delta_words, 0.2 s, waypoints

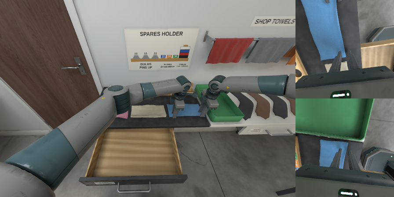R 366 598 507, 0 100 7, 0 7 -100, 26. L 179 600 499, 0 100 5, 0 5 -100, 26. Base. Head 0 42. Camera 1433, 0 67 74, 100 0 0

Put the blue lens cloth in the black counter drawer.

R right 2 down 4 away 4 tipaway 1 L right 4 down 4 away 10 tipaway 1 B500500500
